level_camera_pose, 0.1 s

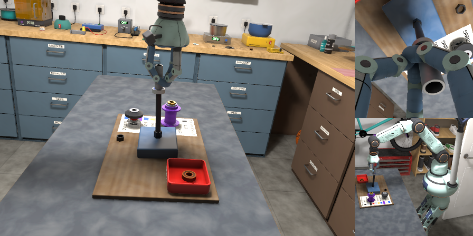R -10 220 716, 0 100 0, -56 0 83, 0, tips 0 -6 142, 9 -10 139, -3 3 139. Base. Camera 1271, 4 40 92, 100 -9 0
R498555429500600500444500583000t500500500i500500500m500500500 B500500500

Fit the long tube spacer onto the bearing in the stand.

R496564430499600500444500583032t500524481i467495474m525484476
